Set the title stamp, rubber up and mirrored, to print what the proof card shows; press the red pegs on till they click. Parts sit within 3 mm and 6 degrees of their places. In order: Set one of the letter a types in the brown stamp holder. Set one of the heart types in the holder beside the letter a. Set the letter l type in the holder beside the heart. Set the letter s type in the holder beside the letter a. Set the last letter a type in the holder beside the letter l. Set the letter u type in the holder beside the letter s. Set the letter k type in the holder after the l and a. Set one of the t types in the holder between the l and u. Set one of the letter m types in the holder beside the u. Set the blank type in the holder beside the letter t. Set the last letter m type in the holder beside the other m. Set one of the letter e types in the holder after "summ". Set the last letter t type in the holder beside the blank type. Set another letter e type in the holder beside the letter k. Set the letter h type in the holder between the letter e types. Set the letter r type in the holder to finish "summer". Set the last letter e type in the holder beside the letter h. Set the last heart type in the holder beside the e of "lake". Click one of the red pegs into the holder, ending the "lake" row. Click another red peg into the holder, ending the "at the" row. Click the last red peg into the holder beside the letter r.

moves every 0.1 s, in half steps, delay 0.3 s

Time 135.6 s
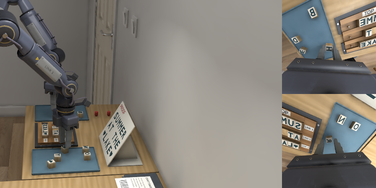C520 R443692608500600501565501424033e399577575 L419687681500600500474500404023e372566694

L514510420498588500500
L511512436498572498500
L507512454498550498500e530522497
L502510474500528498500
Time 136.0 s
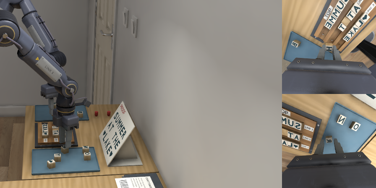C520 R443692608500600501565501424033e399577575 L423686664500600501420500440023e378569690

L500506488500512500500
L500500496
hold
hold
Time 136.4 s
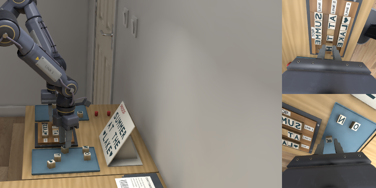C520 R443692608500600501565501424033e399577575 L425689654500600500403500475023e384573689

hold
R500502500 L498510500
R500506500498498498500 L498522500
R500514500 L498526498
R498520500500498500500 L500522494
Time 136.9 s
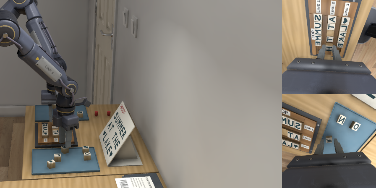C520 R443692608500600501565501424033e399577575 L425689653500600500403500477023e385573689

R498520500 L500516492
R498516500500500500467 L500510492500502500510
R498508500 L498506496
L498502496
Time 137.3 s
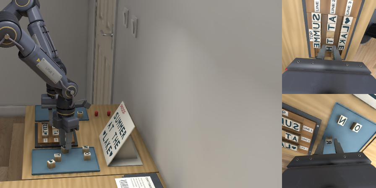C520 R443694608500600500566500425033e400578577 L425694653500600500403500476023e388576688

R498500498
hold
hold
R498496498 L498496500
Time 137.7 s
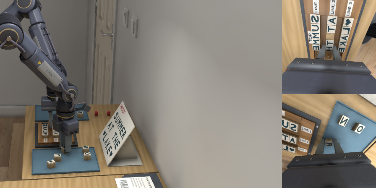C520 R443697608500600500566500425024e401580577 L425696652500600500403500477023e389577687

R498476500 L498480500
R498456504500498500500 L498464504500498500500
R494448524500486500500 L494458526500488498500
R489458548500470500500 L487464556500478500500
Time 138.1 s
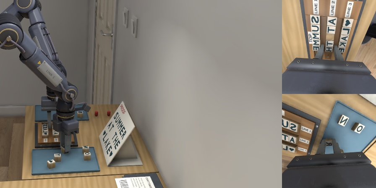C520 R443696608500600500566500425023e401579577 L425695652500600500403500477033e389577687

R484472584500450500500 L482478598500464500500
R480484612500434500500 L476492630500452500500
R476494628500426500500 L471498645500444500500
R474498628500426500500 L469500645500444500500
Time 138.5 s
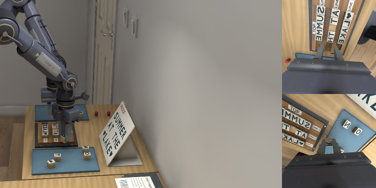C520 R442687615500600500576500435023e397576577 L424688659500600500406500467033e382572691

R474504628502424500500 L471506645502444500500
R476508622502428500500 L471512639502446500500
R480514600502440500500 L476516616502454500500
R485516574502456500500 L482516584500466500500
